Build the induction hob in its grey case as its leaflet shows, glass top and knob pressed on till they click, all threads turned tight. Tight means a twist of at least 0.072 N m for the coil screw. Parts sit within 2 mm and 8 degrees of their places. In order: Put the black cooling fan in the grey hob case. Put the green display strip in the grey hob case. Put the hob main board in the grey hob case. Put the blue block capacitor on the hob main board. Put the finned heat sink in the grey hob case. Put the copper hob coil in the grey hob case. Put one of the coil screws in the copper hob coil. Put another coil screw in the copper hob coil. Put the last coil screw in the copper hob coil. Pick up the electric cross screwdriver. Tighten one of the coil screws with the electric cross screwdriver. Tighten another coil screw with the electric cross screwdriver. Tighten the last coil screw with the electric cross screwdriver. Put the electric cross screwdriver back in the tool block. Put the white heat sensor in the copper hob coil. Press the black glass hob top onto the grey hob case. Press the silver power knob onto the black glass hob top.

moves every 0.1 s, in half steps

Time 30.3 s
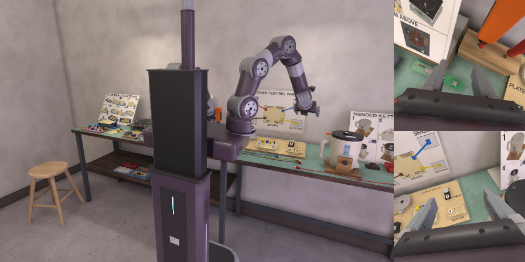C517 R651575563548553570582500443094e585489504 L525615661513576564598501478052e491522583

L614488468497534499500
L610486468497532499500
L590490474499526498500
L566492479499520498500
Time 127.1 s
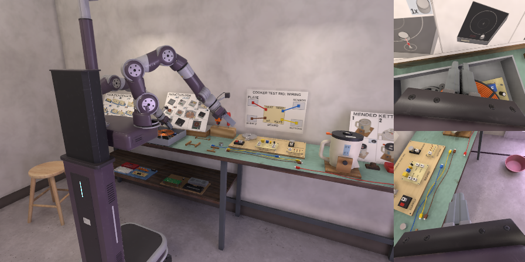C517 R545586547571570500501499400000e459497527 L446632691547576544568500427008e391539624

L497504495
L498504496500500500500
L498502496
hold
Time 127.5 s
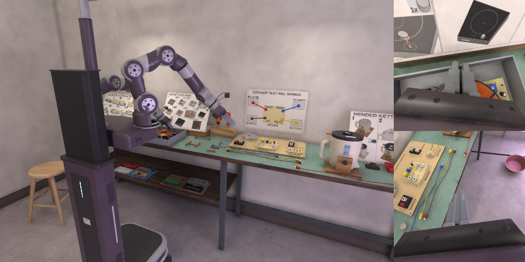C517 R545586548571570500501499400000e459497527 L446632691547576545569500427008e391540624

hold
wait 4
L499498498500500500510
L499498498500500500508
hold
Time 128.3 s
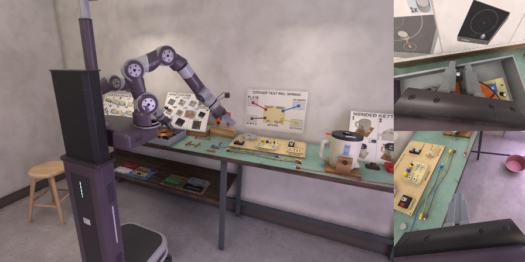C517 R545586548571570500501499400000e459497527 L446633691547576545569500427016e391540624

hold
L497494499
L496478497
L487462497
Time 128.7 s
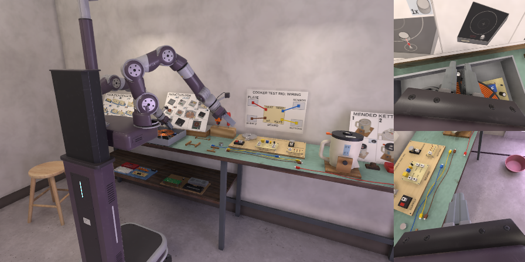C517 R545586548571570500501499400000e459497527 L446631691547576545569500427016e391538624

L458460497
L427468497
L404484498
L394498499498500501523
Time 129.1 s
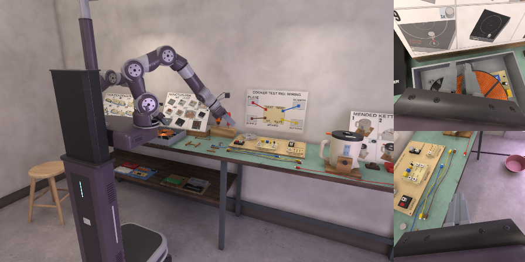C517 R545586548571570500501499400000e459497527 L434624691547576545569500427016e383531623

L389504499
L388504497
L390504496
L390504496497500499500
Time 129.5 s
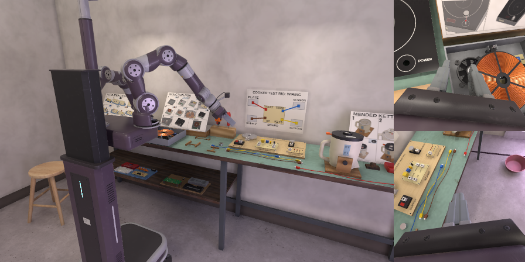C517 R545586548571570500501499400000e459497527 L411625691547576545569500427039e370528624

L395502498
L404502498
L426502500
L449502497
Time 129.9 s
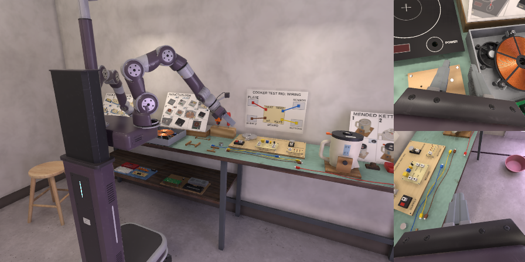C517 R545586548571570500501499400000e459497527 L392626692548576544569499427039e358526625

L476500497
hold
hold
L499516498501500502480
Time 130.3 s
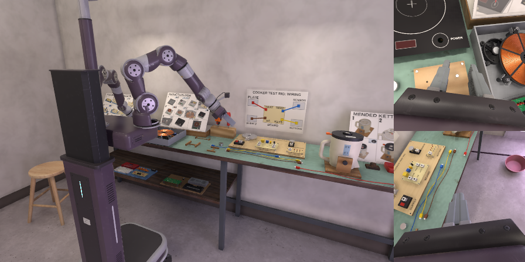C517 R545586548571570500501499400000e459497527 L389626691548576544569499427039e356526625

L498534496
L500546496
L500548496
L501540497
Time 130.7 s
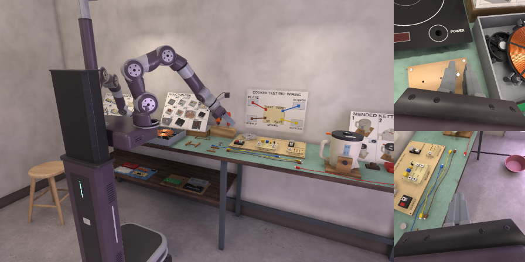C517 R545586548571570500501499400000e459497527 L389635691547577544568499427019e356534626

L499530498
L499514498
L498504496
hold
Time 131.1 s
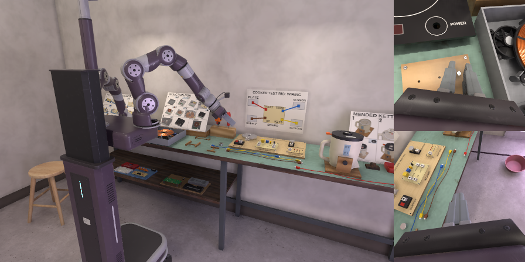C517 R545586548571570500501499400000e459497527 L389639691547577544569500427019e357538627

hold
L500498500500500500481
hold
L499498498
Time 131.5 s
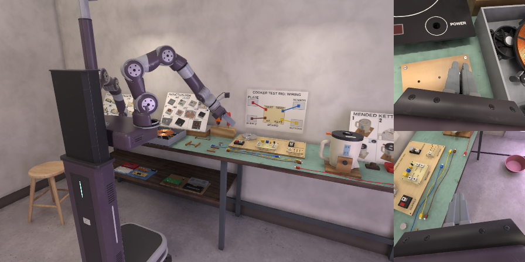C517 R545586548571570500501499400000e459497527 L389639691547577544569500427008e357538627

hold
hold
hold
L499478498
L499452498
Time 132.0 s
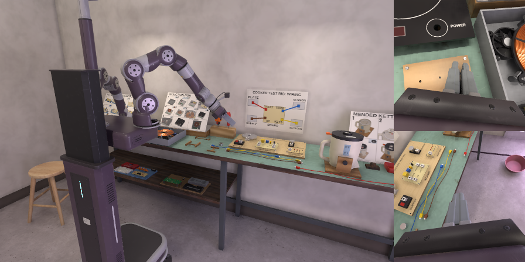C517 R545586548571570500501499400000e459497527 L389637691547576544569500427008e357536626

L503426496
L512412492500502500500
L537418476500506500500
L563440456500510500500
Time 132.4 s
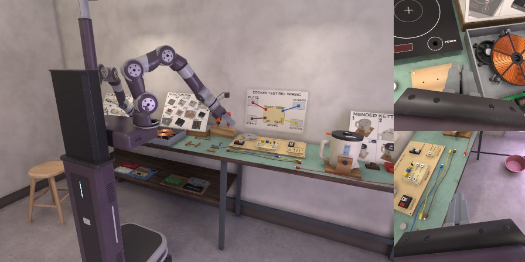C517 R545586548571570500501499400000e459497527 L394620688548576544567500426008e358522622

L582470444499514498500
L590494440499516498500
L594508438499518498500
L593510436500518500500
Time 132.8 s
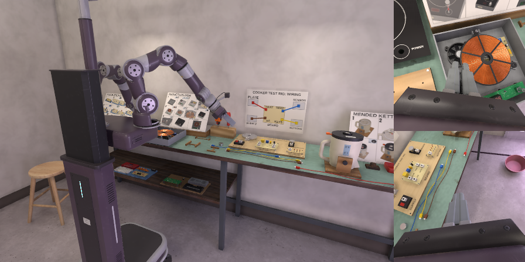C517 R545586548571570500501499400000e459497527 L412619675552576538558500419008e367519616

L593510436500516500500
L593508436499516498500
L593508436499516498500
L590510435499516498500
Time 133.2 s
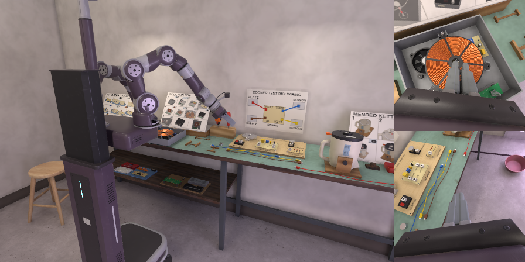C517 R545586548571570500501499400000e459497527 L432622662556576532549500413008e377520610

L588508439499516498500e547510478
L581506443499516498500e544510481
L563504456501512497500e536508486
L541504470502508499500
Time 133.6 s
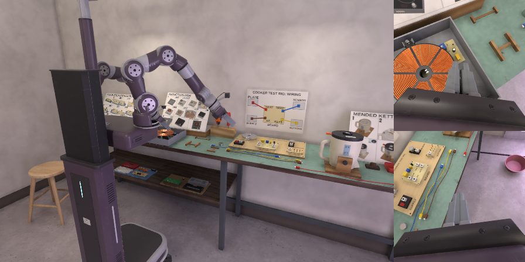C517 R545586548571570500501499400000e459497527 L447623652559576527541500409008e386522606

L519500484
L506498495
L499498498
hold
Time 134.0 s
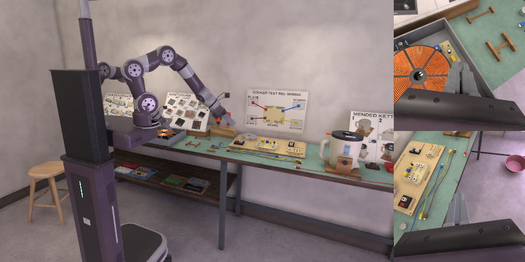C517 R545586548571570500501499400000e459497527 L449624650559576526540500408008e388523605

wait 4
L496498500
hold
hold
hold
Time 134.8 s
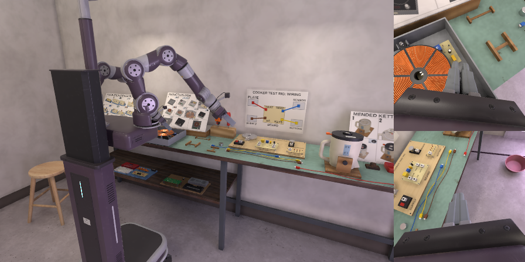C517 R545586548571570500501499400000e459497527 L448624650560576526540500408008e387523605

L499512498
L499524498
L498528496
L496524497
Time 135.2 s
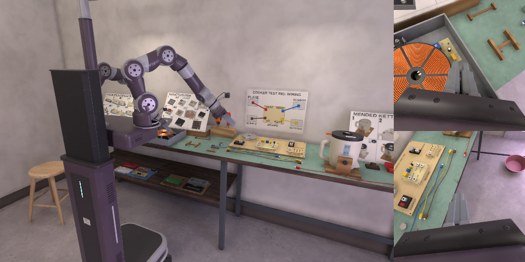C517 R545586548571570500501499400000e459497527 L448628650559576526540500408008e388526606

L497512499
hold
hold
hold
L499500498
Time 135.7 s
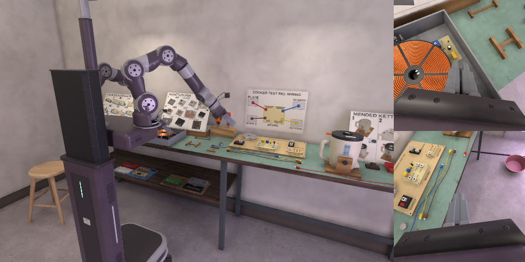C517 R545586548571570500501499400000e459497527 L448630650560576526540500408008e388528606

L501502497
L499504498
L499506498
L497506499
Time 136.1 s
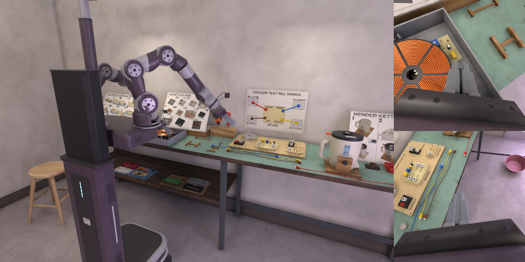C517 R545586548571570500501499400000e459497527 L449631650559576526540500408008e388529606

L497506499
L499508498
L499508498
L497498499
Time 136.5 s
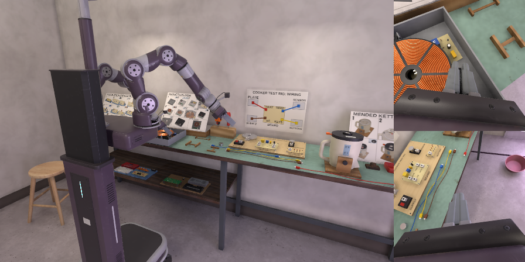C517 R545586547571570500501499400000e459497527 L449632650560576526540500408008e388530606

hold
hold
L499498498
hold
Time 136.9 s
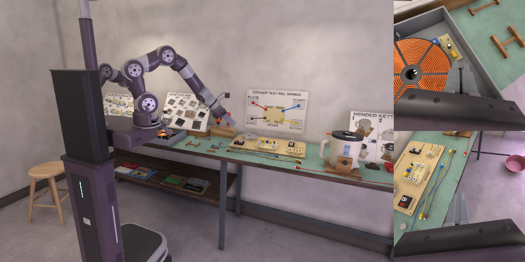C517 R545586548571570500501499400000e459497527 L448632650559576526540500408008e388530606

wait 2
L499500498
L501502497
hold
L498502496
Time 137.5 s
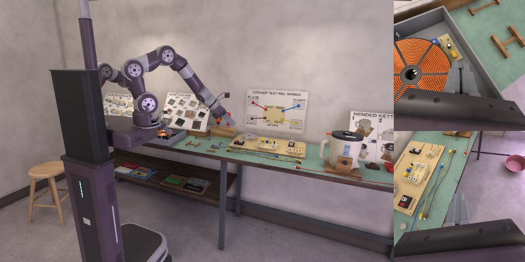C517 R545586548571570500501499400000e459497527 L449632650559576526540501408008e389530606

hold
L499500498
L499500498
L499500498
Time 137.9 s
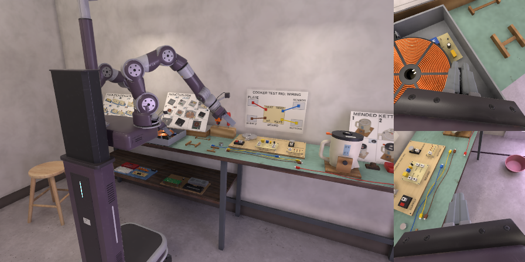C517 R545586548571570500501499400000e459497527 L449633650559576526540500408008e389531606

L499502498
hold
hold
L499502498497500499510
L499502498499500498508
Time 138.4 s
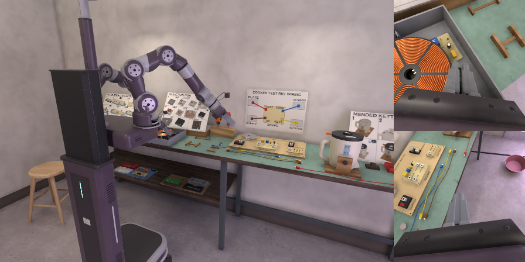C517 R545586548571570500501499400000e459497528 L449633650560576526540500408008e389531606

L499502498500500500500
hold
hold
hold
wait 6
